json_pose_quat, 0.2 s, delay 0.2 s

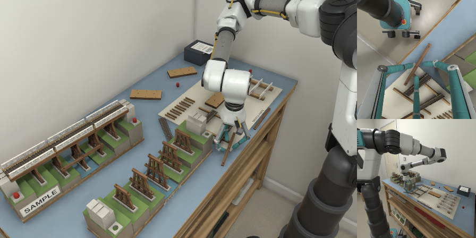R 247 -259 33, -6 -11 -99, 88 -47 0, 38, tips 0 -18 200, 25 14 199, -25 15 200. Base. Camera 500 480 817, -7 -75 -66, -100 9 0
{"arm": {"position": [0.247, -0.259, 0.033], "rotation": [0.031, 0.856, 0.514, -0.051], "gripper": 0.038, "thumb": [0.000, -0.018, 0.200], "index": [0.025, 0.014, 0.199], "middle": [-0.025, 0.015, 0.200]}, "base": [0.000, 0.000, 0.000]}

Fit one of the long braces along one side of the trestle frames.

{"arm": {"position": [0.246, -0.260, 0.020], "rotation": [0.034, 0.856, 0.514, -0.054], "gripper": 0.037, "thumb": [0.000, -0.018, 0.199], "index": [0.025, 0.015, 0.199], "middle": [-0.025, 0.015, 0.199]}}
